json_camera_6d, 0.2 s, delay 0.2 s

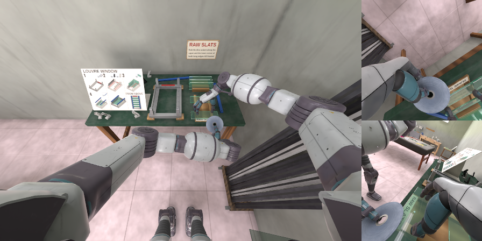R 174 -68 885, 0 73 68, -99 8 -8, 89, tips 24 1 153, 33 111 155, 10 111 152. L 253 63 863, 5 -77 64, 2 -64 -77, 2, tips 29 -43 153, 34 -66 154, 9 -63 153. Base. Head 0 54. Camera 727, 0 -59 -81
{"right": {"position": [0.174, -0.068, 0.885], "rotation": [0.112, 0.675, -0.729, -0.994, 0.075, -0.083], "gripper": 0.089, "thumb": [0.024, 0.001, 0.153], "index": [0.033, 0.111, 0.155], "middle": [0.010, 0.111, 0.152]}, "left": {"position": [0.253, 0.063, 0.863], "rotation": [-0.998, -0.051, 0.020, 0.017, -0.638, -0.770], "gripper": 0.002, "thumb": [0.029, -0.043, 0.153], "index": [0.034, -0.066, 0.154], "middle": [0.009, -0.063, 0.153]}, "base": [0.000, 0.000, 0.000], "head": [0.002, 0.951]}

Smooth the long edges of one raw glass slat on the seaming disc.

{"right": {"position": [0.177, -0.050, 0.904], "rotation": [0.117, 0.657, -0.745, -0.993, 0.068, -0.096], "gripper": 0.086, "thumb": [0.021, 0.006, 0.154], "index": [0.033, 0.112, 0.155], "middle": [0.009, 0.112, 0.154]}, "left": {"position": [0.148, 0.063, 0.872], "rotation": [-0.997, -0.075, 0.018, 0.036, -0.663, -0.747], "gripper": 0.000, "thumb": [0.023, -0.079, 0.138], "index": [0.031, -0.053, 0.149], "middle": [0.009, -0.060, 0.152]}, "base": [0.000, 0.000, 0.000], "head": [0.002, 0.951]}
